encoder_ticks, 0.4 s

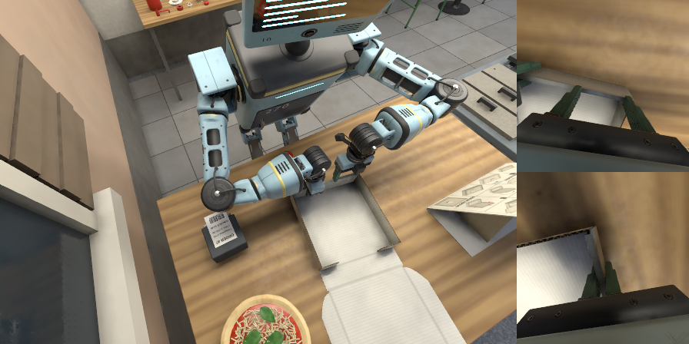R joints 98 22 -87 117 70 -93 9, 378 -39 25, 1 1 -100, -100 9 -1, 10. L joints 110 34 -91 123 80 -89 85, 393 105 73, 1 0 -100, 8 100 0, 76. Torso joints 384. Base. Camera 690 -329 835, -49 16 -86, 37 93 -4
3159,2299,1054,3376,2842,985,2146,10,3297,2433,1015,3449,2958,1035,3011,76,384,0,0,2048

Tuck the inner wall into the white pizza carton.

3153,2269,1049,3389,2836,973,2180,9,3286,2469,1010,3500,2950,1034,3037,76,384,0,0,2048
